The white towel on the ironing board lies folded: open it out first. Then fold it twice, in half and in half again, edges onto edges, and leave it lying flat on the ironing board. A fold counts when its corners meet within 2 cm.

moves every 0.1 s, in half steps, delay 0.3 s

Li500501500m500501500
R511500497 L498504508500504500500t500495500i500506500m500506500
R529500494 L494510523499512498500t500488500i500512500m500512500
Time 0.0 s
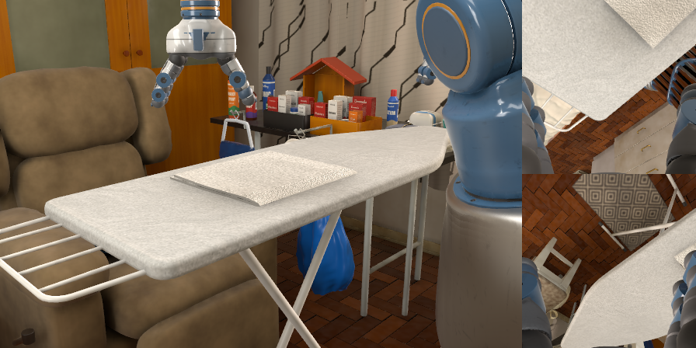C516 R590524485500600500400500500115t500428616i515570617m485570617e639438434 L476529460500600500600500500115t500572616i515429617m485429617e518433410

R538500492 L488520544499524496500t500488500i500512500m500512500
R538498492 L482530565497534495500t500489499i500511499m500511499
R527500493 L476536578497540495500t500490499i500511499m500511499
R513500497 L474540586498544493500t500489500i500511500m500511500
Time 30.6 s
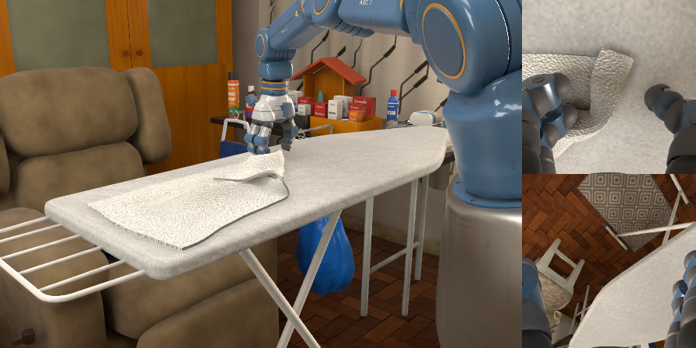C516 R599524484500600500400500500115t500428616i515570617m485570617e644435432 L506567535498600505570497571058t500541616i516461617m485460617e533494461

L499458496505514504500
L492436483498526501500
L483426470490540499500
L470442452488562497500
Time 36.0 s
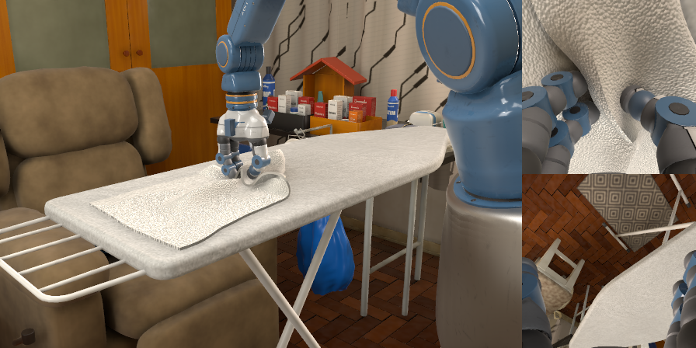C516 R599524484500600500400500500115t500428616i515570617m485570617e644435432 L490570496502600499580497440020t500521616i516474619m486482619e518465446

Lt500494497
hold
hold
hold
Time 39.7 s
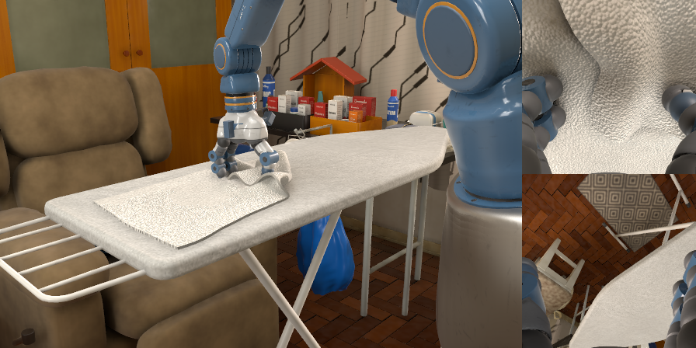C516 R599524484500600500400500500115t500428616i515570617m485570617e644435432 L490571496505600496578494437082t500556613i515453616m485449615e517467446

Lt500475496i500521497m500523498
Lt500482496i500517497m500518497
Lt500491498i500511498m500512498
Lt500498501i500505500m500505500
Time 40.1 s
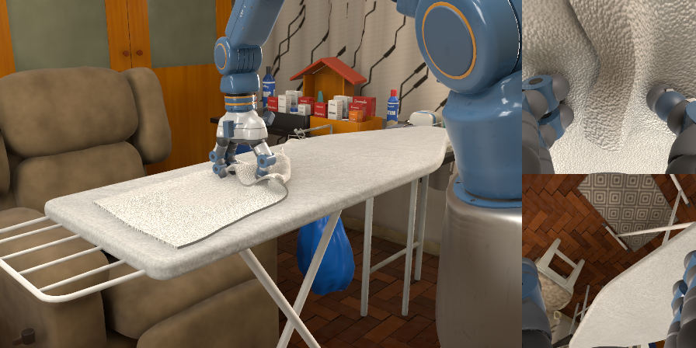C516 R599524484500600500400500500115t500428616i515570617m485570617e644435432 L490571496504600497578496437054t500538615i515463616m485461616e517466446

L500500500502500501500t500501502i500502501m500501501
Lt500503502i500500502m500499502
L501500498t500503502
L501500498499500502500
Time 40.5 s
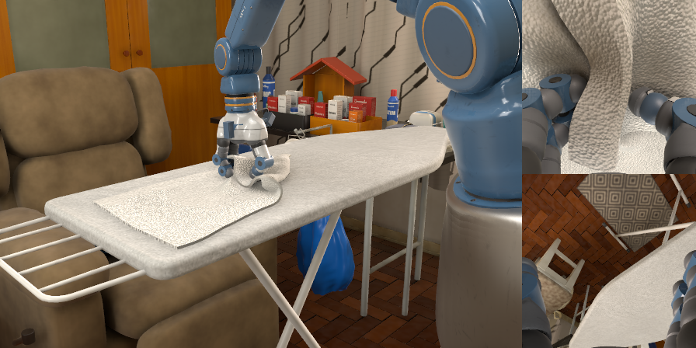C516 R599524484500600500400500500115t500428616i515570617m485570617e644435432 L490571496504600497578495437030t500527612i515475614m485474614e517467446

Lt500503502i500499501m500499501
L501502498
hold
Lt500503501
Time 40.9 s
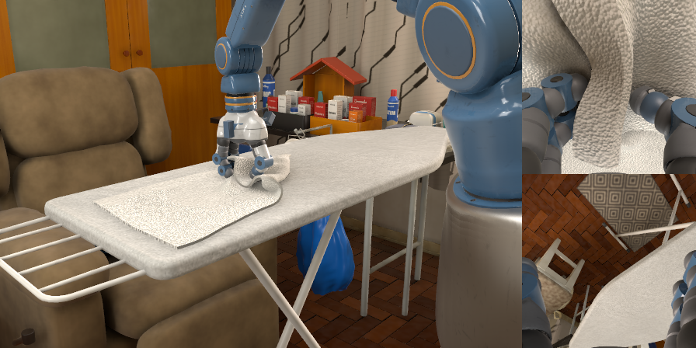C516 R599524484500600500400500500115t500428616i515570617m485570617e644435432 L490571496503600498578496437032t500529614i515475616m485473616e517466446

Lt500502501
L501496498t500500501i500502500m500502500
L503488497502498501500t500498499i500504499m500504499
L503484497t500497499m500505499
L501482498t500497499i500504499
L501488498
L501494496t500503502i500498502m500498502
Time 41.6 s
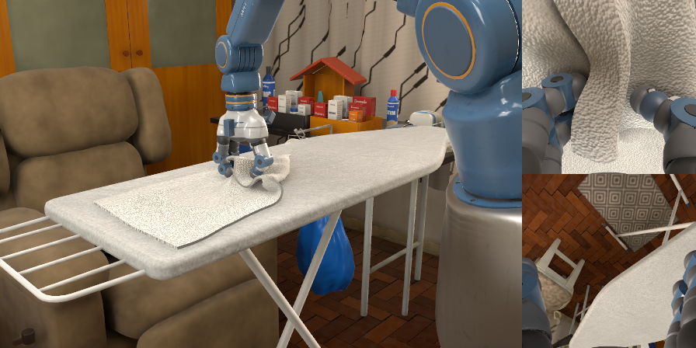C516 R599524484500600500400500500115t500428616i515570617m485570617e644435432 L490570496503600498578497438032t500529615i515476616m485473617e517465445

L503498497t500499502i500501502m500502502
Li500502502
L503498497t500497500i500504500m500505500
Lt500496500i500505500m500506500
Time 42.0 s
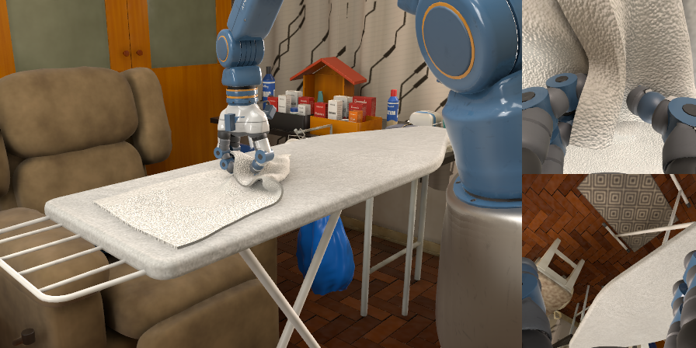C516 R599524484500600500400500500115t500428616i515570617m485570617e644435432 L491567496503600498578497438026t500526614i515479616m485477616e518463444

L501500496t500495500i500506499m500506499
Li500505500m500506500
Lt500496500i500505500m500506500
Lt500495500i500506502m500505500
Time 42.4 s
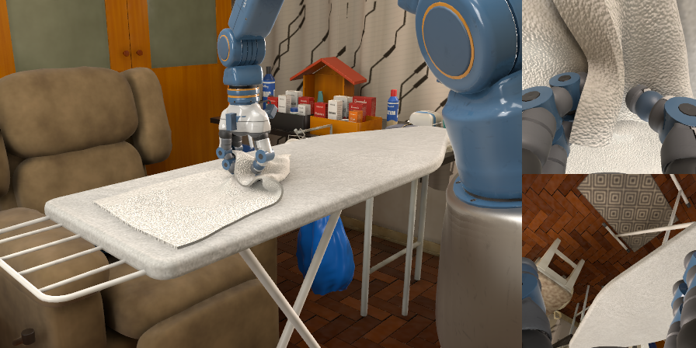C516 R599524484500600500400500500115t500428616i515570617m485570617e644435432 L491567495503600498578497438023t500525616i515480617m485479618e518462444

Li500506502m500507502
Lt500495500i500507501m500507501
Lt500495500i500507499m500508500
Lt500495500
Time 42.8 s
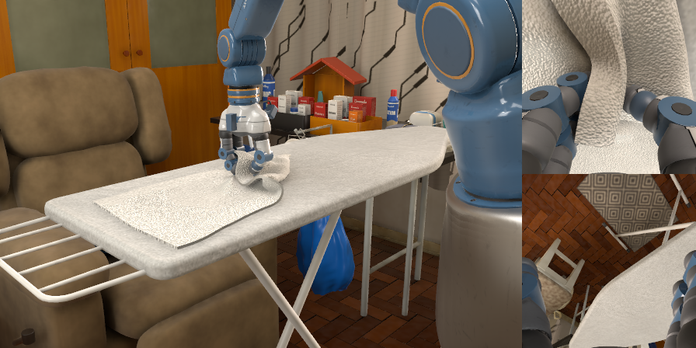C516 R599524484500600500400500500115t500428616i515570617m485570617e644435432 L491567495503600498578497438012t500520616i515485618m485485618e518462444

Lt500495500
Lt500494500
Lt500494499m500503499
Lt500504499i499496499m500496499
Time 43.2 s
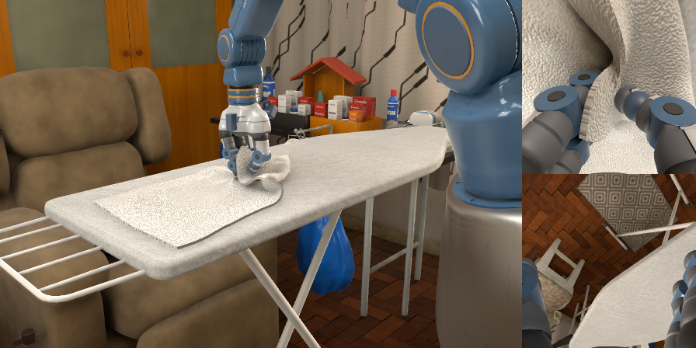C516 R599524484500600500400500500115t500428616i515570617m485570617e644435432 L491567495503600498578497438002t500515616i516492619m485491620e518462444

Lt500513499i499484497m500484496
Lt500520497i499476493m500476492
L501498498i500480498m500479497
L502494499t500509499i500488500m500487500
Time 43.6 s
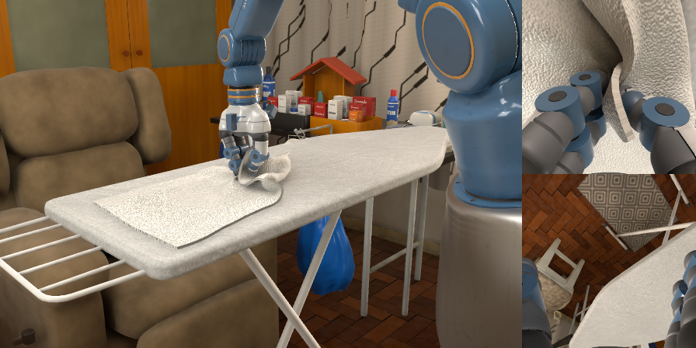C516 R599524484500600500400500500115t500428616i515570617m485570617e644435432 L491567495503600498578497438000t500513617i516491620m485491620e518462444

L502488499t500502501i500496502m500495503
L503484497t500497500i500500501m500500501
L501484496t500489496i500507498m500507498
L501484496t500499501i500501501m500501501
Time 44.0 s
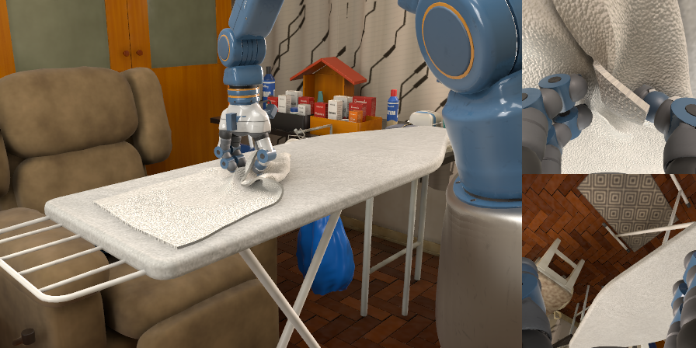C516 R599524484500600500400500500115t500428616i515570617m485570617e644435432 L492567495503600498578497438035t500530615i515473616m485473615e518462444

L502484499t500495499i500504499m500504499
L502486499t500505502i500498501m500498501
Lm500498501
hold
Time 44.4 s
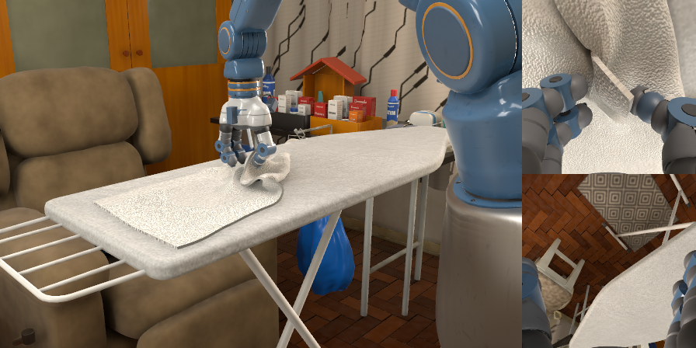C516 R599524484500600500400500500115t500428616i515570617m485570617e644435432 L492563494503600498578497438027t500524614i515475616m485475616e519459443

Lt500502501
hold
Lt500498500i500502500m500503500
L503502503500494500500t500495500i500504500m500505500
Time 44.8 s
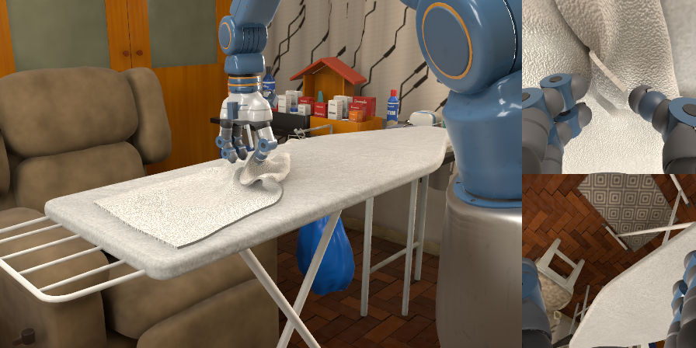C516 R599524484500600500400500500115t500428616i515570617m485570617e644435432 L492562494503600498578497438033t500529615i515473617m485473617e519458442

L506504508500486500500
L507504510500484500500t500495500i500504500m500505500
L506504508499484502500t500495500i500504500m500505500
L506504508499482502500t500495500i500504500m500505500
L506502508500484500500t500495500i500504500m500505500
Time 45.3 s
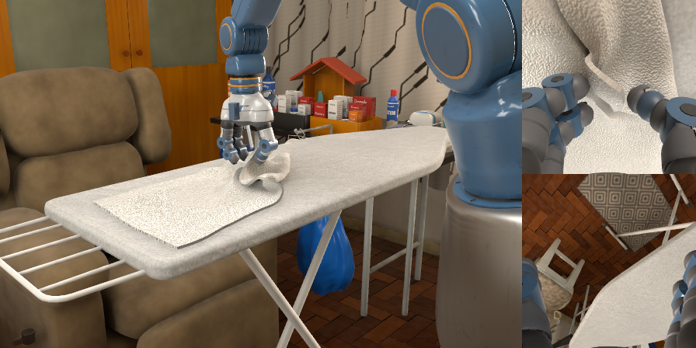C516 R599524484500600500400500500115t500428616i515570617m485570617e644435432 L493562495503600499582497442028t500526616i515476617m485476617e520459443

Lt500495500i500504500m500506500
L500500500500498500500t500495500i500504500m500506500
Lt500495500i500505500m500506500
Lt500495500i500505500m500507502
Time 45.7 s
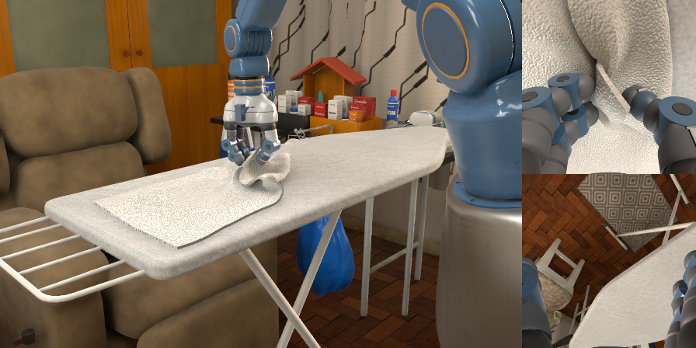C516 R599524484500600500400500500115t500428616i515570617m485570617e644435432 L494563497502600498588497453018t500521616i515479617m485480618e522460445

Lt500495500i500505500m500507502
Lt500495500i500506503m500507500
Lt500495500i500506502m500507498
Lt500494500i500508501
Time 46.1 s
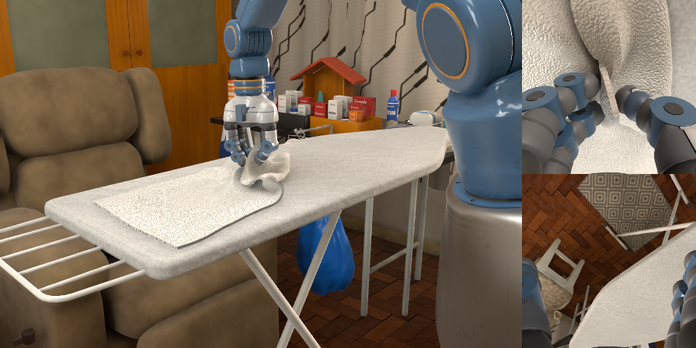C516 R599524484500600500400500500115t500428616i515570617m485570617e644435432 L494563497502600498589497454008t500515616i515484617m485486619e522460445

hold
Lt500498499i500507498m500503499
Lt500499498i500507497m500501500
Lt500494497i500504499m500504499
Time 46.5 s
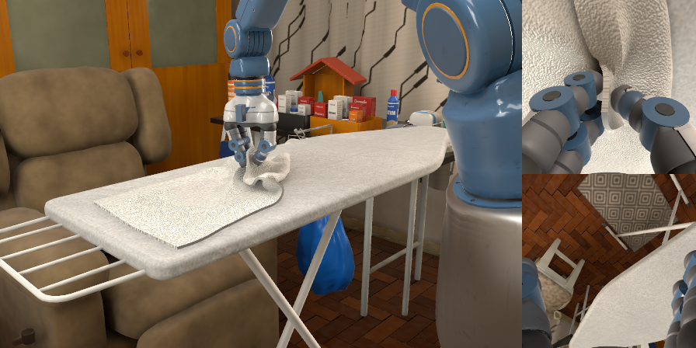C516 R599524484500600500400500500115t500428616i515570617m485570617e644435432 L494563497502600498589497454001t500512617i515487621m485490620e522460445

Lt500490495i500505497m500506497
Lt500488494i500507497m500508496
hold
hold
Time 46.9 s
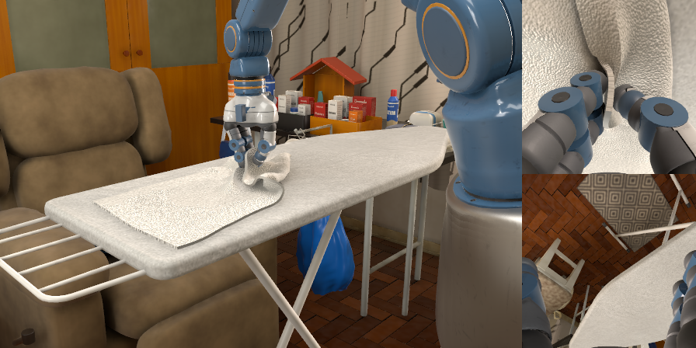C516 R599524484500600500400500500115t500428616i515570617m485570617e644435432 L494563497502600498589497454001t500513618i515489621m485488621e522460445

Lt500489494
L500498500
L506488500500498500500
L515476500500496500500
L527464501500492500500
L538456505500488500500
L549454503500482500500
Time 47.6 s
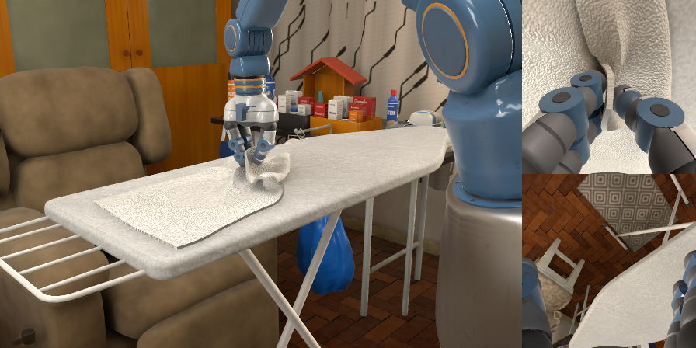C516 R599524484500600500400500500115t500428616i515570617m485570617e644435432 L495562497502600498589497454000t500511618i515489621m485488621e522460445

L559458504499480502500
L567468506499478502500
L573478508500476500500
L573488506500476500500
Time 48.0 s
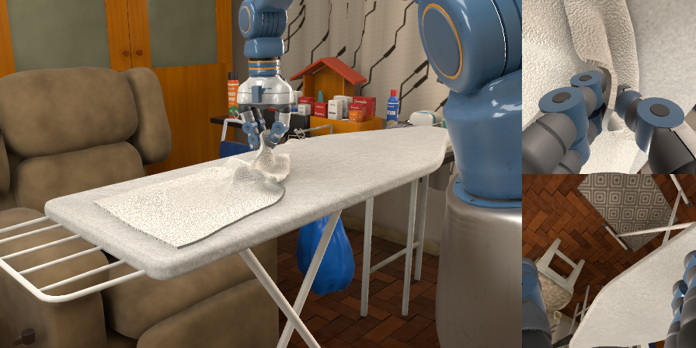C516 R599524484500600500400500500115t500428616i515570617m485570617e644435432 L503553498503600499593497463000t500511618i515489621m485488621e527453442

L575496507499476502500
L575506507499476502500
L573514508500476500500
L569522507500476500500
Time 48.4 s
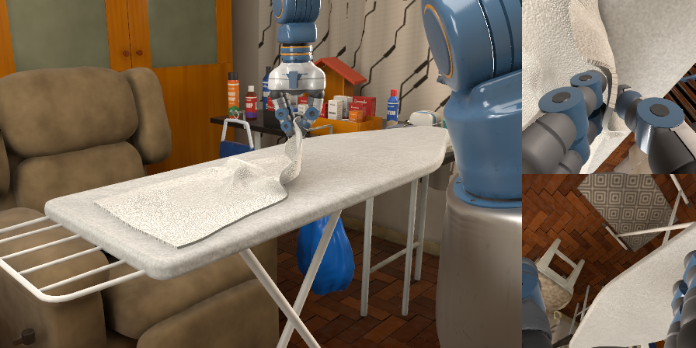C516 R599524484500600500400500500115t500428616i515570617m485570617e644435432 L518548500502600499598498480000t500511618i515489621m485488621e537447442

L569530507499478502500
L565538506501480502500
L559546504502480501500
L549548503500482500500
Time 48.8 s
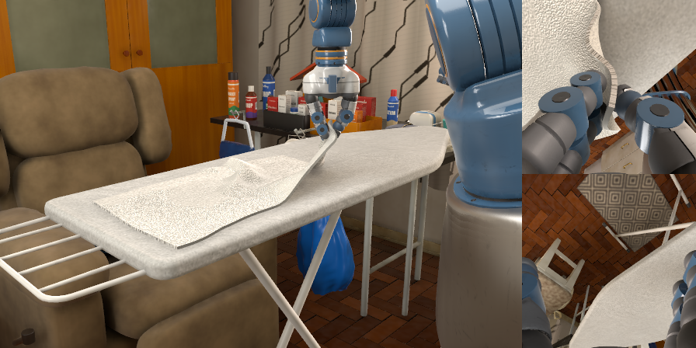C516 R599524484500600500400500500115t500428616i515570617m485570617e644435432 L534551502501600499600499498000t500511618i515489621m485488621e547448444

L539548503500488500500
L527540501500492500500
L518528501502494501500
L510514501
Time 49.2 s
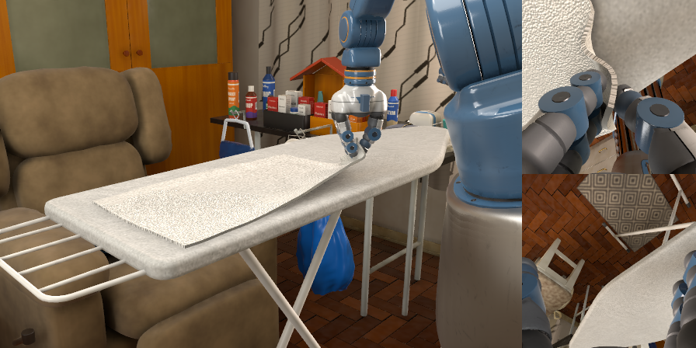C516 R599524484500600500400500500115t500428616i515570617m485570617e644435432 L547561503500600499599500513000t500511618i516489621m485488621e557453449

hold
hold
L500500500
hold
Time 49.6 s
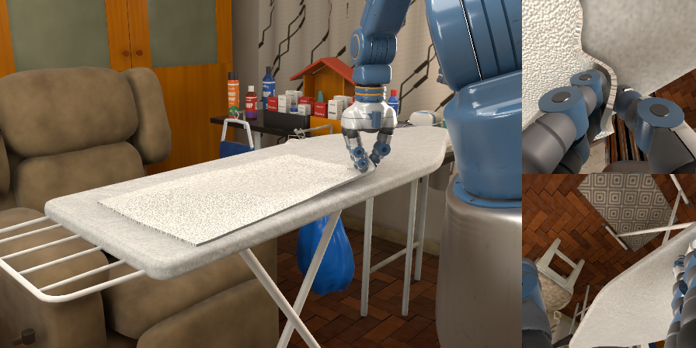C516 R599524484500600500400500500115t500428616i515570617m485570617e644435432 L552568504500600500598500518000t500511618i516489621m486488621e560457451

Lt500492495i500506497m499507497
L504498499t500504499i500495501m499496500
L506498500t500521500i500479500m499480499
L506498500t500526499i500472498m499473496
L506498502t500526498i500474496m500475496
L506496502i500482497m500483497
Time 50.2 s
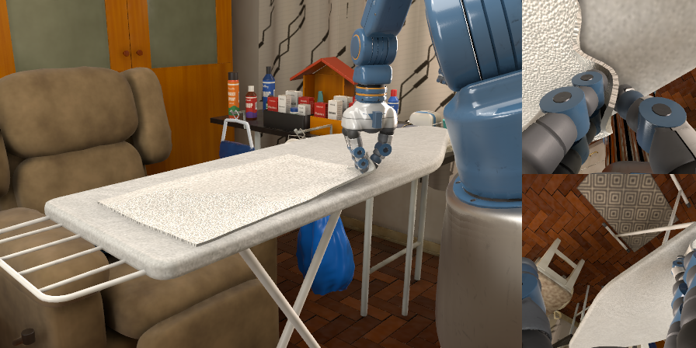C516 R599524484500600500400500500115t500428616i515570617m485570617e644435432 L552568504500600500598500518003t500513618i516489621m485487621e560457451

L506496500i500489497
L506496500t500504499
L504498499
L506498502
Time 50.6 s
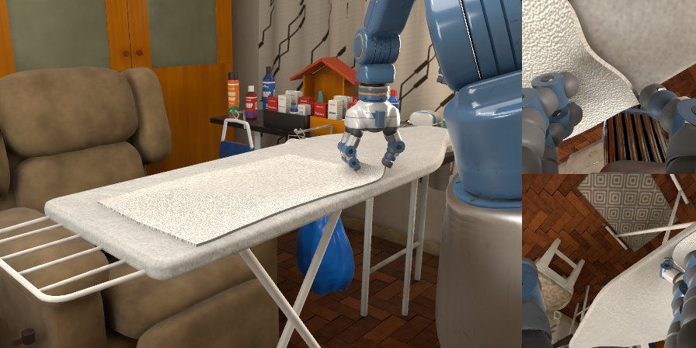C516 R599524484500600500400500500115t500428616i515570617m485570617e644435432 L553567504500600500598500518049t500537617i516467619m485465618e561457451

L506498502
L506496500
L506496500
L506496500
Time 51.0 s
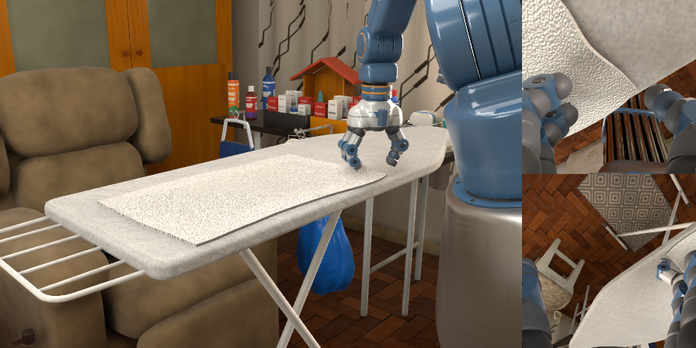C516 R599524484500600500400500500115t500428616i515570617m485570617e644435432 L555567504500600500598500518057t500541616i516461617m485461618e562457451

L504492501500502500500
L502476501500506500500
L497454503500516500500
L487432511500528500500
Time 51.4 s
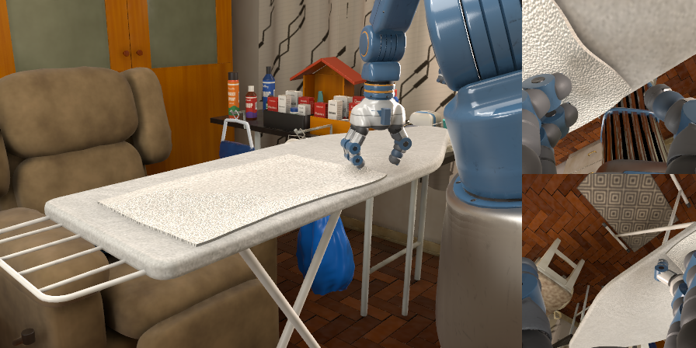C516 R599524484500600500400500500115t500428616i515570617m485570617e644435432 L556566505500600500598500518058t500541616i516461617m485461618e563456451

L476428520498546499500
L465446528498570499500
L459468536500586500500
L451484542500590500500
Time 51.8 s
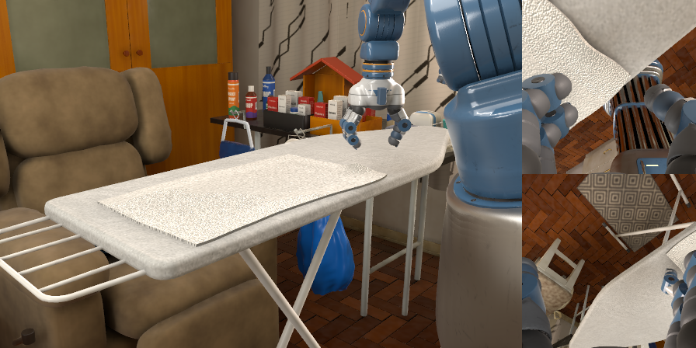C516 R599524484500600500400500500115t500428616i515570617m485570617e644435432 L554555507500600500600500501058t500541616i516461617m485461618e561452448

L445492547500592500500
L443496548500592500500
L443500548500592500500
L448502546499594502500
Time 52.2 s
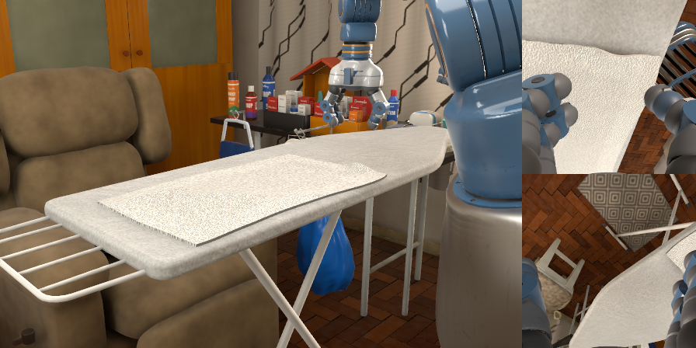C516 R599524484500600500400500500115t500428616i515570617m485570617e644435432 L546548514500600500585500448058t500541616i516461617m485461618e550453448

L451504542499594504500
L451506542498592506500
L453508541498592506500
L456512538498592506500
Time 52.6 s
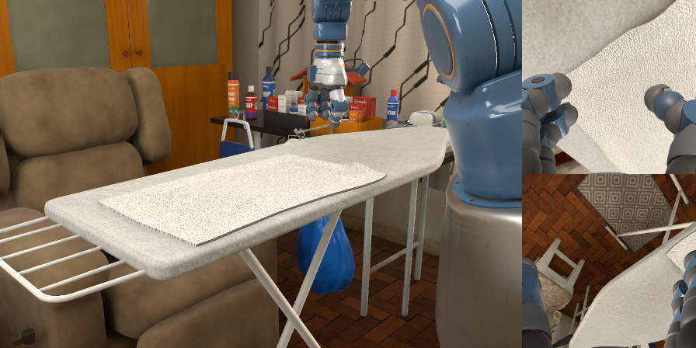C516 R599524484500600500400500500115t500428616i515570617m485570617e644435432 L533548524499600500530500405058t500541616i516461617m485461618e540463453

L462514533500586506500
L467518528505570505500
L473524522505548505500
L482532514499522502500
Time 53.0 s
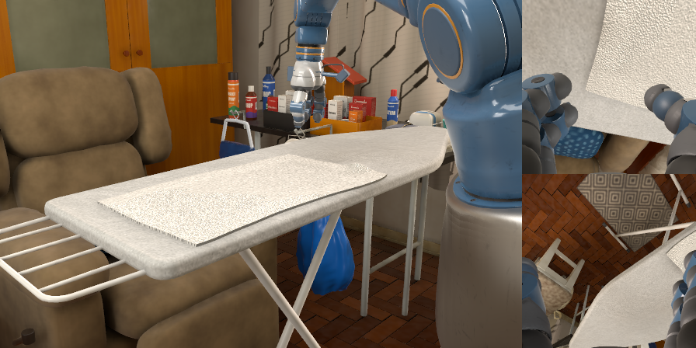C516 R599524484500600500400500500115t500428616i515570617m485570617e644435432 L522550534494600501454498411058t500541616i516461617m485461618e535477458

L492530508496506499500
L497516503
hold
hold
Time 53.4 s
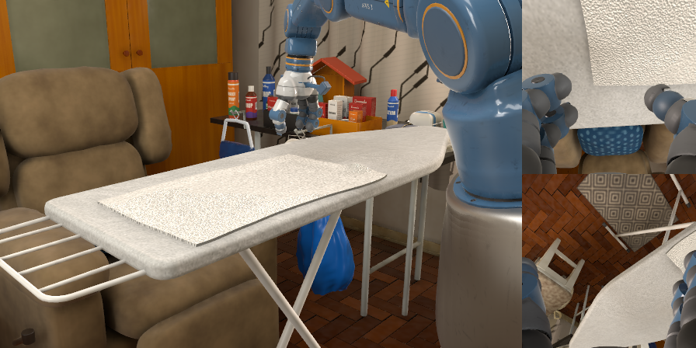C516 R599524484500600500400500500115t500428616i515570617m485570617e644435432 L516557538493600503430497429058t500541616i516461617m485461618e534488461

hold
L500500500
hold
L501510498
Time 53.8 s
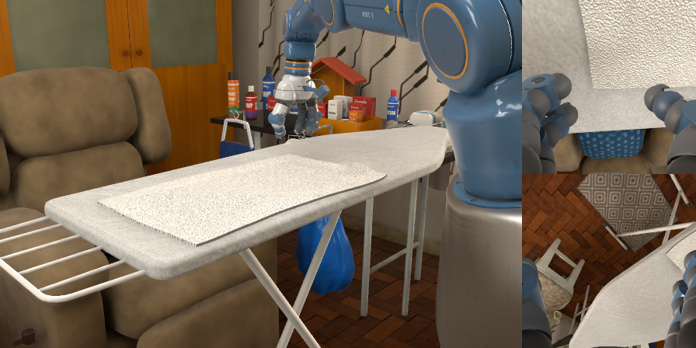C516 R599524484500600500400500500115t500428616i515570617m485570617e644435432 L516558538493600503430497429058t500541616i516461617m485461618e534492461

L499522496498500499500
L498534493
L500542494499498498500
L499538496
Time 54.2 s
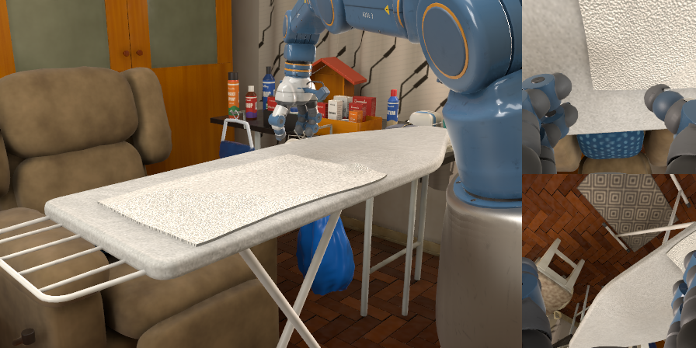C516 R599524484500600500400500500115t500428616i515570617m485570617e644435432 L516559538493600503430497429058t500541616i516461617m485461618e534493462

L499530498500500500500
L501526498
L501524498
L501516498
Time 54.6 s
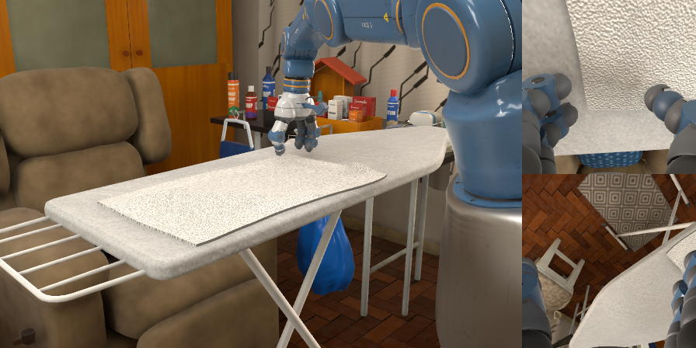C516 R599524484500600500400500500115t500428616i515570617m485570617e644435432 L516567537494600501430497428058t500541616i516461617m485461618e534498462

hold
hold
L499506498t500498500i499501501m500502500
L495506495t500495500i499504501m500505500
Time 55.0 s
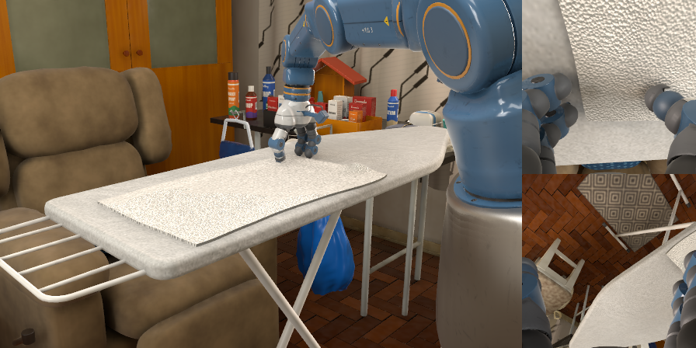C516 R599524484500600500400500500115t500428616i515570617m485570617e644435432 L516571537494600502430497428058t500541616i516461617m485461618e534500462

L493506494
L493506494t500495500m500505500
L493506494t500495500i500505500m500505500
L493508494t500495500i500506500m500505500
